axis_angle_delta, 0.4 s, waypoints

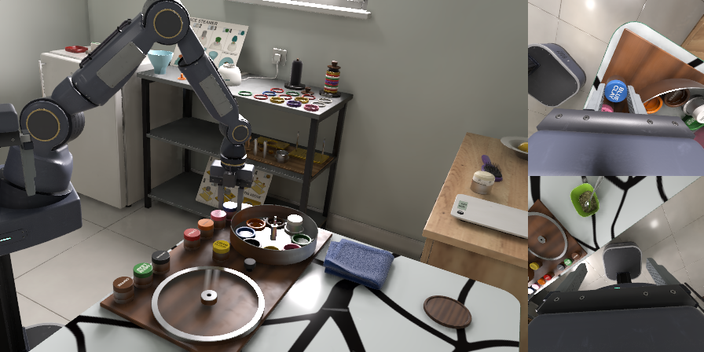R 444 44 328, 0 0 -100, 0 -100 0, 110. L 169 608 47, 0 0 -100, 64 77 0, 39. Base. Camera 1133 45 655, -75 52 -42, 53 84 9

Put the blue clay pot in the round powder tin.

right rotation: 0.73 -0.69 -0.02 0.1
left position: 1.6 -0.2 5.4; rotation: -0.78 0.58 -0.23 0.1; gripper: 3.4
